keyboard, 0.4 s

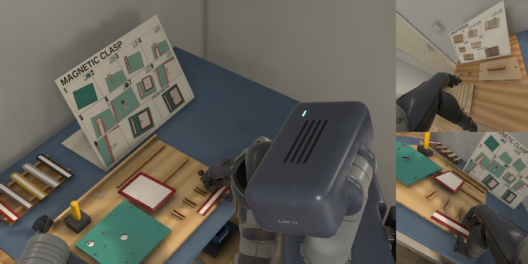R 56 1157 966, -7 99 -9, -81 -1 59, 11, tips 17 29 106, 18 65 108, 7 43 66, -10 40 59, -21 40 53. L -342 900 462, 0 100 0, 100 0 0, 96, tips 15 12 123, 21 -106 124, 4 -106 125, -13 -107 122, -28 -104 102. Base. Camera 1167, 0 69 73, 100 0 0

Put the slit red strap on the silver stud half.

R> a50 r26 s33 k1 q14 x11 middle 0 1 -3 ring -1 2 -2 little 0 1 -2
